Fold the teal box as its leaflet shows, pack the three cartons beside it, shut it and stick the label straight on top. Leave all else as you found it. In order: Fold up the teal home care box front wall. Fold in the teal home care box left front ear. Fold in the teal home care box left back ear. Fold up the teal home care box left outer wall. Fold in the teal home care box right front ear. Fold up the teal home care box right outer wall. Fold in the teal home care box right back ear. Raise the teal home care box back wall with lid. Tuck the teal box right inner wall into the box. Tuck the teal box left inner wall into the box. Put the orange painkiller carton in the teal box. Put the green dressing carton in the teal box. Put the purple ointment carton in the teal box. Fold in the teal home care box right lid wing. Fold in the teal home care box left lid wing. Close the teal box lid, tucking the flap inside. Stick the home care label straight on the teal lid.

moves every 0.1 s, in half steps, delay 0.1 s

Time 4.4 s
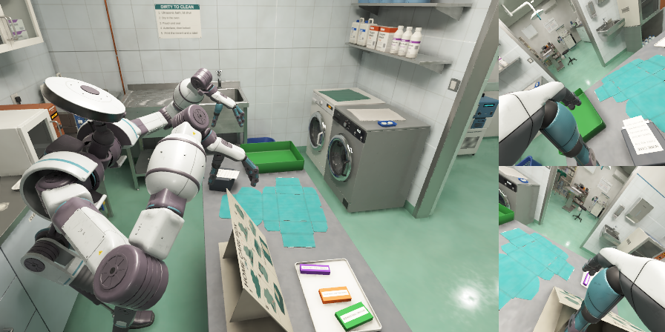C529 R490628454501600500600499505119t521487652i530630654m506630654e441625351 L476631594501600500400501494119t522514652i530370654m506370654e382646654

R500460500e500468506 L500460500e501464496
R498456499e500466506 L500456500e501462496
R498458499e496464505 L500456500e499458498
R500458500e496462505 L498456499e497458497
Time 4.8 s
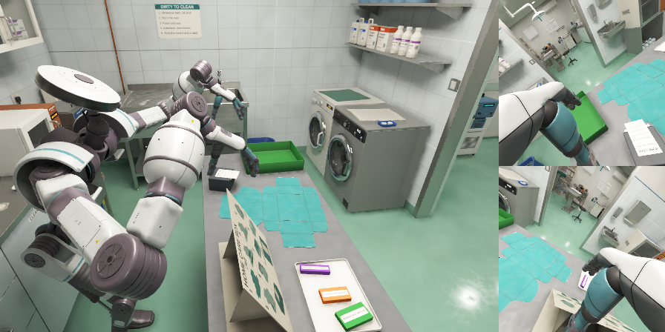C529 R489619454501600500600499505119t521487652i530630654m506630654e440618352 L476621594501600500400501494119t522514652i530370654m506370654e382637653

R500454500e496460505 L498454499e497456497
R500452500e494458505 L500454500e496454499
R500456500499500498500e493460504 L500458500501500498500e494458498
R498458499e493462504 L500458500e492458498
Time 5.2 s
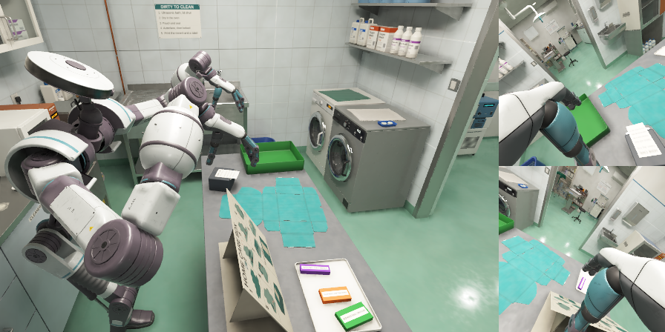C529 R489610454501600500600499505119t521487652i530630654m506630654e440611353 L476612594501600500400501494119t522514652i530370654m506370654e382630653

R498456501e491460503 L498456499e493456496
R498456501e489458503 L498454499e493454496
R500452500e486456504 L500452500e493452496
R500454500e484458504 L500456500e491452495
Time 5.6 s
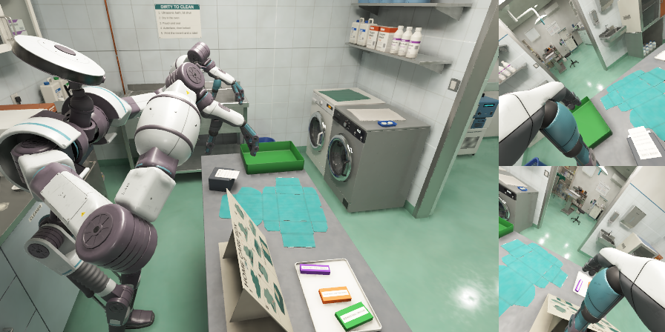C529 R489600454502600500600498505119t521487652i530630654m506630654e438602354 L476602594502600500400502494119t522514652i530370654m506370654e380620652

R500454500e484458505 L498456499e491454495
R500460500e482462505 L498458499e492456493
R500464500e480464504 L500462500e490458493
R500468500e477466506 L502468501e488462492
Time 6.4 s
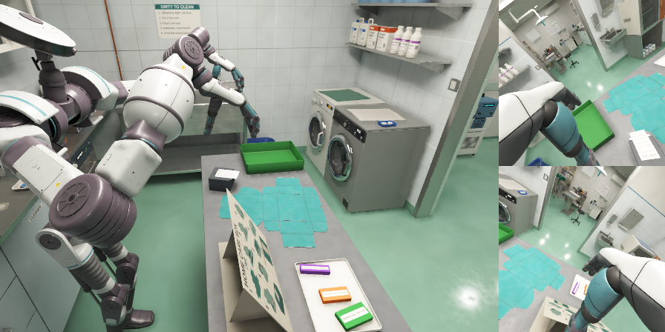C529 R489585454501600500600499506119t521487652i530630654m506630654e429586357 L476588594501600500400501494119t522514652i530370654m506370654e376602648

Re505514506 L504508499
hold
L498492499
R496494501
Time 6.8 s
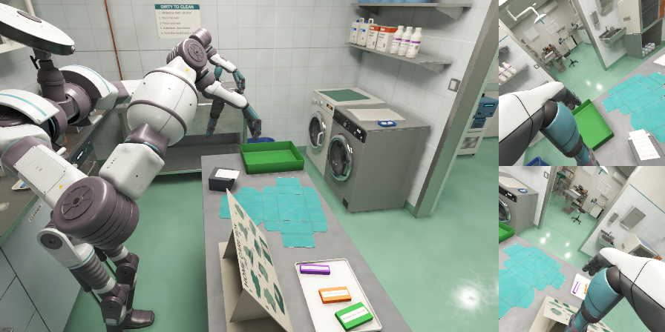C529 R490587454500600500600500505119t521487652i530630654m506630654e429588357 L477590594500600500400500494119t522514652i530370654m506370654e376603648

hold
E489509
E473524
E461534
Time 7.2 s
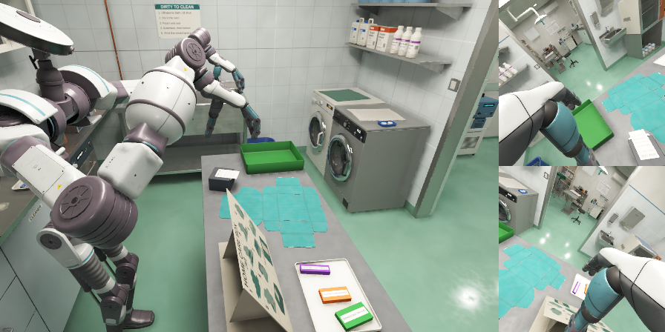C529 R490587454500600500600500505119t521487652i530630654m506630654e429588357 L476589594500600500400500494119t522514652i530370654m506370654e376603648

E467529
hold
hold
hold
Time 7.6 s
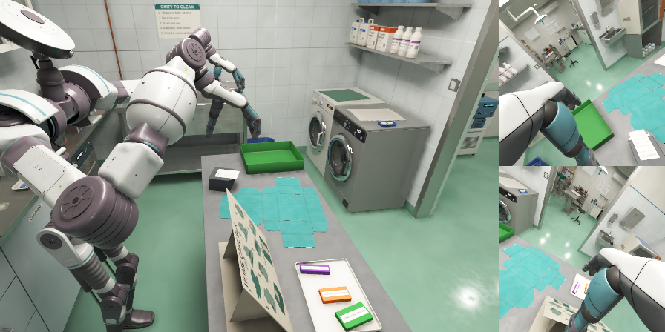C529 R490587454500600500600500505119t521487652i530630654m506630654e429588357 L477589594500600500400500494119t522514652i530370654m506370654e376603648

hold
hold
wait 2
E489500
E465502
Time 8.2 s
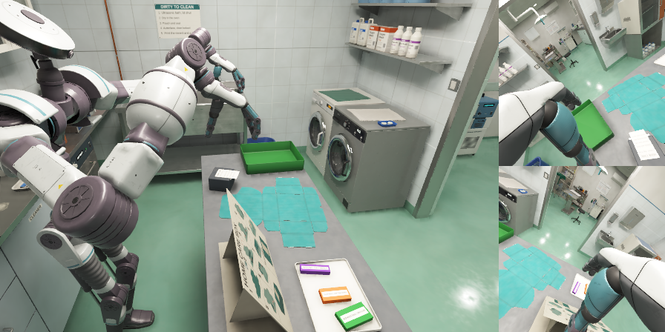C529 R490587454500600500600500505119t521487652i530630654m506630654e429588357 L477589594500600500400500494119t522514652i530370654m506370654e376603648

E433504
E401506
E375507
E358508
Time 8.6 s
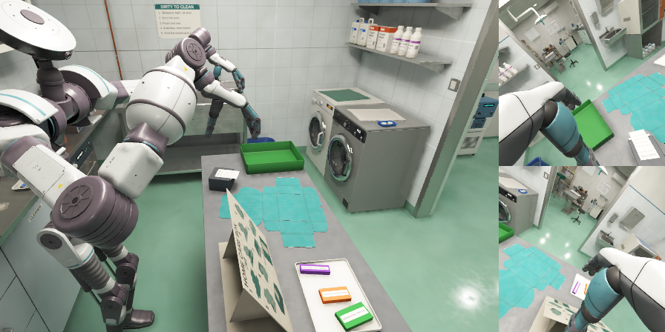C529 R490587454500600500600500505119t521487652i530630654m506630654e429588357 L477589594500600500400500494119t522514652i530370654m506370654e376603648

E352508
E358508
E374507
E401506
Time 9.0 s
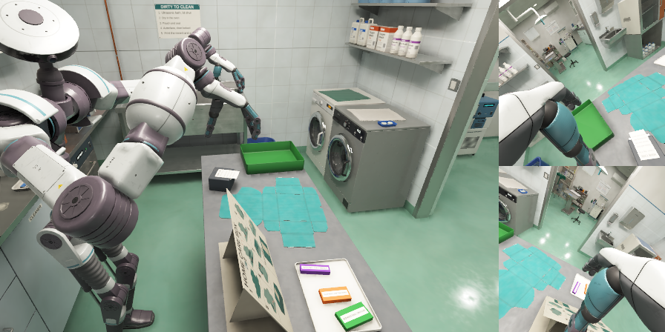C529 R490587454500600500600500505119t521487652i530630654m506630654e429588357 L477589594500600500400500494119t522514652i530370654m506370654e376603648

E435504
hold
hold
hold
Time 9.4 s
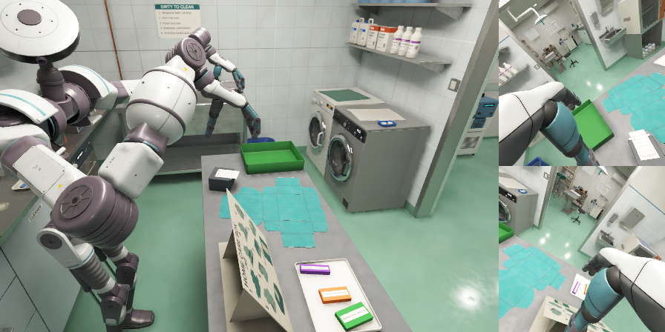C529 R490587454500600500600500505119t521487652i530630654m506630654e429588357 L477589594500600500400500494119t522514652i530370654m506370654e376603648

hold
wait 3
E510507
E535523
E569544
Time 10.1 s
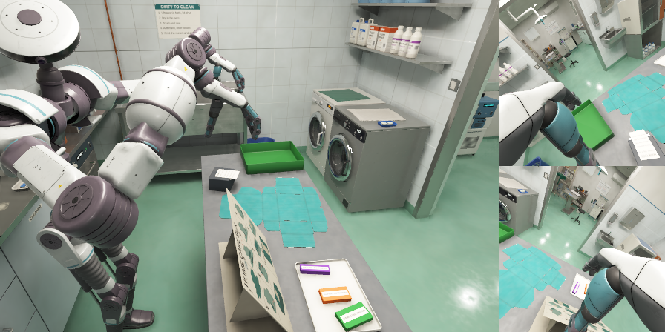C529 R490587454500600500600500505119t521487652i530630654m506630654e429588357 L477589594500600500400500494119t522514652i530370654m506370654e376603648

E597563
E611572
E605569
E581553
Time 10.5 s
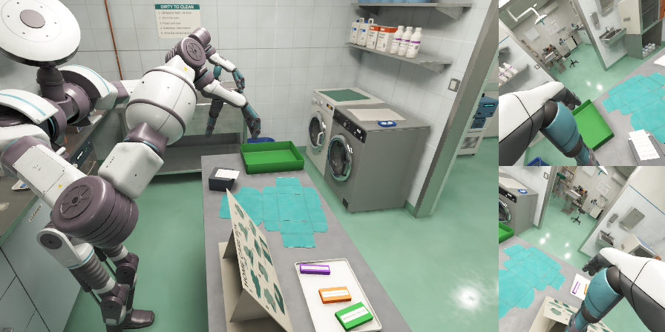C529 R490587454500600500600500505119t521487652i530630654m506630654e429588357 L477589594501600500400500494119t522514652i530370654m506370654e376603648

hold
hold
hold
hold
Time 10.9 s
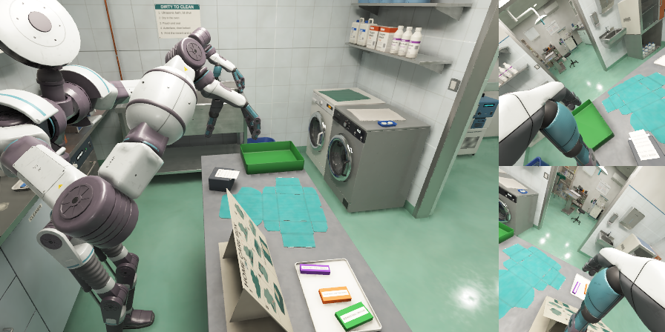C529 R490587454500600500600500505119t521487652i530630654m506630654e429588357 L477589594500600500400500494119t522514652i530370654m506370654e376603648

hold
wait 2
E506494
E527474
E557446
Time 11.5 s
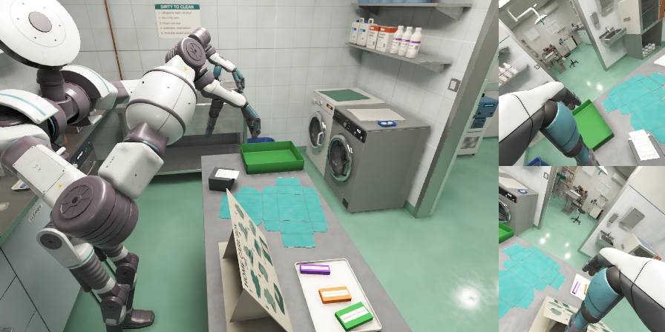C529 R490587454500600500600500505119t521487652i530630654m506630654e429588357 L477589594501600500400500494119t522514652i530370654m506370654e376603648

E581422
E587416
E571432
hold
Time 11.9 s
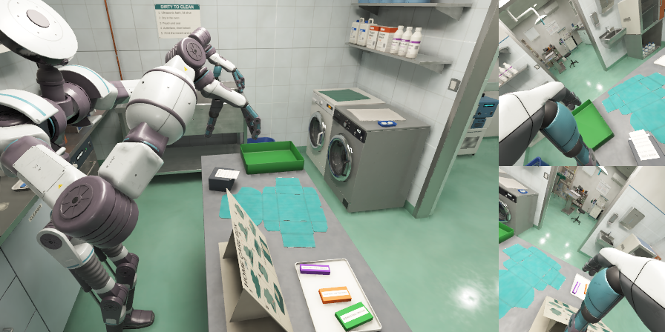C529 R490587454500600500600500505119t521487652i530630654m506630654e429588357 L477589594501600500400500494119t522514652i530370654m506370654e376603648

hold
hold
hold
hold
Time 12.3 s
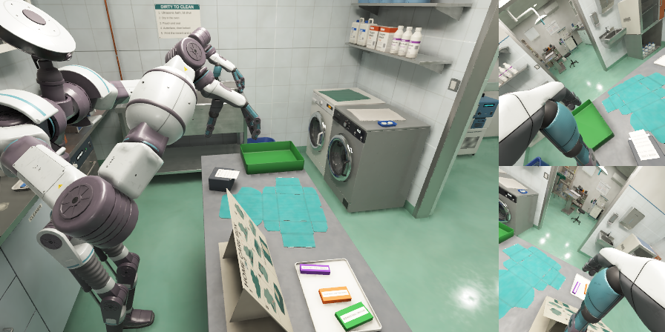C529 R490587454500600500600500505119t521487652i530630654m506630654e429588357 L477589594501600500400500494119t522514652i530370654m506370654e376603648

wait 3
B500499501
B499497502
B498495503
B498493504
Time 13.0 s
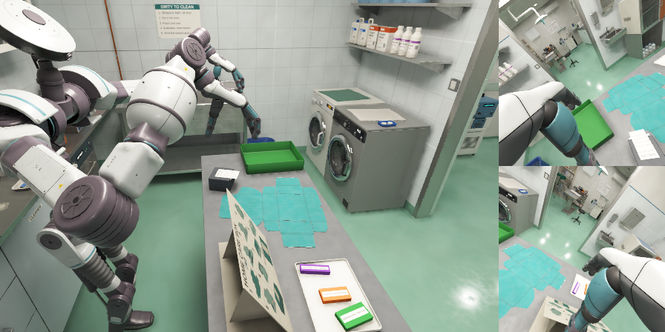C529 R490587454500600500600500506119t521487652i530630654m506630654e430588357 L476589594500600499400500494119t522514652i530370654m506370654e375603647

B498491505
B497490506
B497488508
B496486509
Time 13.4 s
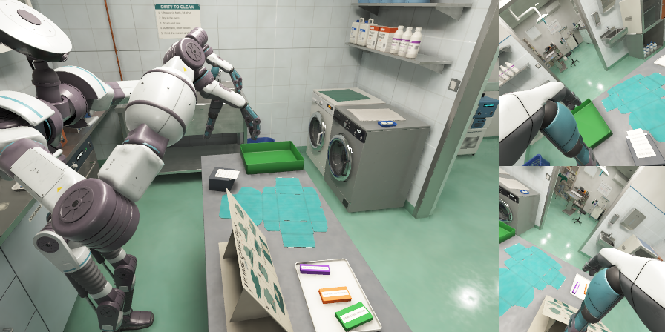C529 R489587452500600500600500508119t521487652i530630654m506630654e431588354 L473589592500600500400500492119t522514652i530370654m506370654e371603643

B496485509
B495484510
B495482511
B495480513
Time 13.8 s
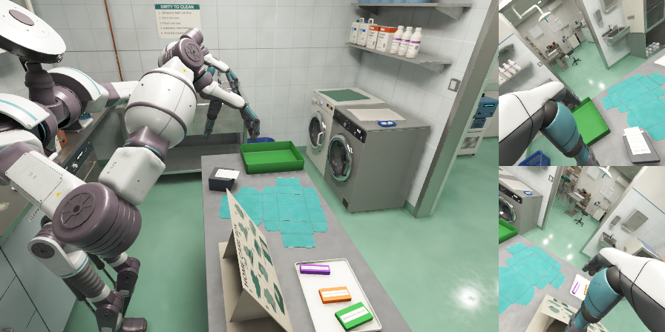C529 R489587450500600500599500511119t521487652i530630654m506630654e433588351 L468589589501600500401501489119t522514652i530370654m506370654e366602639

R500500498 B494478513
B494477514
L500500498 B493476515
B493474516
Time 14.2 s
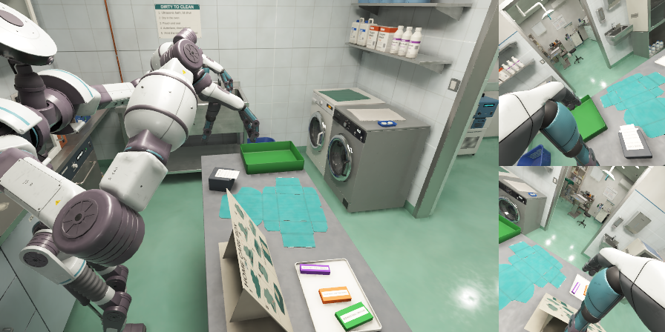C529 R488587446500600500599500515119t521487652i530630654m506630654e437588344 L461589585501600500401501485119t522514652i530370654m506370654e356603628

B493473517
B493472518
B492470518
B491469519
